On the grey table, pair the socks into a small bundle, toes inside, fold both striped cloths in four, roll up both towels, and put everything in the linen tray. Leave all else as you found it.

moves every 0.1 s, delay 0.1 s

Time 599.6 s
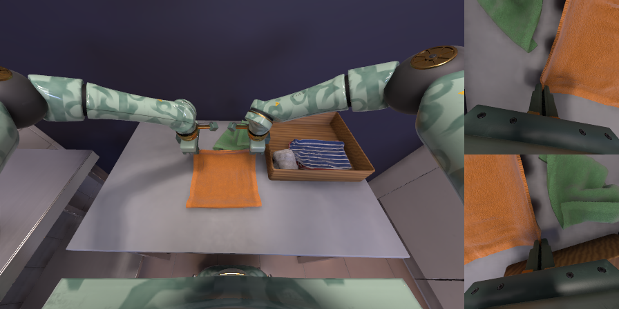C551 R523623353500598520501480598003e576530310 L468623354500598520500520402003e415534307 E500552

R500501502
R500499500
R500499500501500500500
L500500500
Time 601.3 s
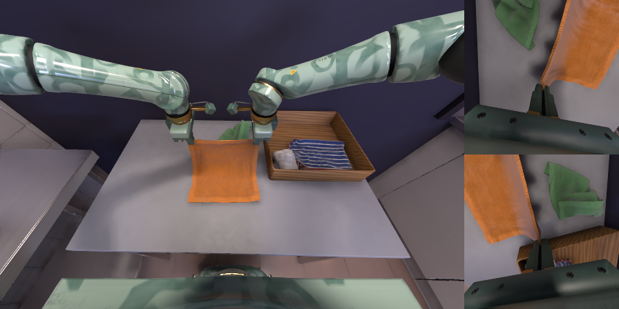C551 R523599346500599517501483599003e581514305 L468599346500599517499517401003e410518302 E500552

R500464472498500499500e508473486 L500464471498500500500
R500466470e507473485 L501466469498500501500
R500467468498500500500 L500467468497500501500
R500468467497500500500 L500468467497500500500
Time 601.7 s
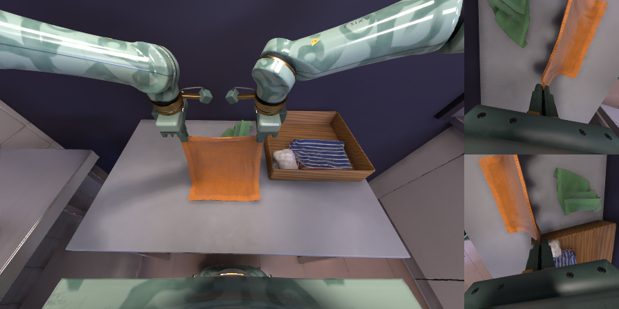C551 R523584334500599515501485599003e585503299 L468584334500599515499515401003e406508296 E500552

R500470465497500500500 L501469465497500500500
R500472464497501500500 L500471464497500500500
R500476463497501500500 L500476463496500500500
R500481463497500500500 L500480463
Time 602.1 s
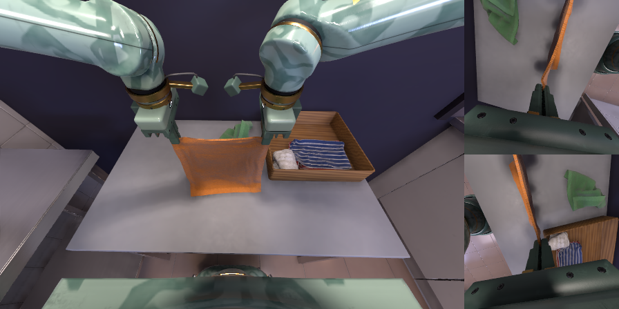C551 R523572320500599512501488599003e589495293 L467572320500599512499512401003e402499289 E500552

R500486462497500499500 L501486462497500500500
R500490461497500499500 L501490461497500500500
R499492460497500500500e503492491 L500492460496500500500e497487485
R500494461496500500500e502493492 L500493460496500500500
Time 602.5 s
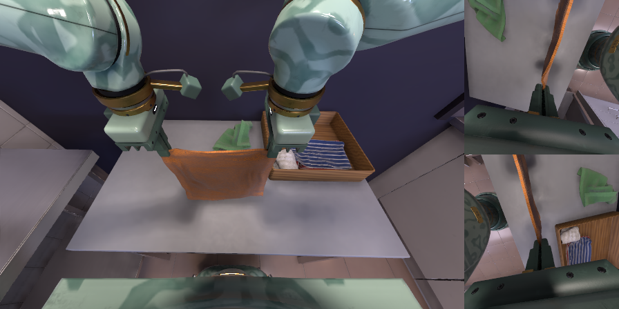C551 R523565304501600509501491600003e592491288 L467565304500600509499509400003e399493282 E500552

R500495465e502494494 L501495464497500500500
R500496472497500500500e501496496 L501496471497500500500
R500498484 L500497484
R500499494 L500499494
